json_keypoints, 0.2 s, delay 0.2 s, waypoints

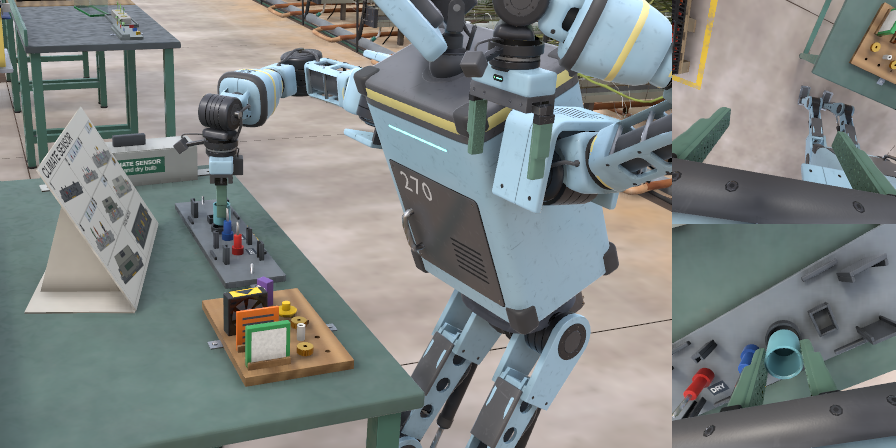R 326 -440 65, 0 0 -100, -41 -91 0, 35. L 282 368 402, 0 0 -100, 0 -100 0, 110. Base. Camera 1077 1249 754, -49 -79 -36, -86 51 4
{"right": {"points": [326.8, -439.7, 185.4, 337.7, -414.8, 65.3, 315.0, -464.9, 65.4]}, "left": {"points": [281.8, 367.1, 522.3, 281.4, 302.5, 402.1, 281.7, 432.5, 402.5]}, "base": [0.0, 0.0, 0.000]}

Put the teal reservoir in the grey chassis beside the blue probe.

{"right": {"points": [327.3, -439.4, 176.1, 337.5, -415.9, 56.1, 316.1, -463.1, 56.2]}, "left": {"points": [282.0, 367.4, 522.7, 281.8, 302.4, 402.6, 282.1, 432.4, 402.7]}, "base": [0.1, 0.2, 0.000]}
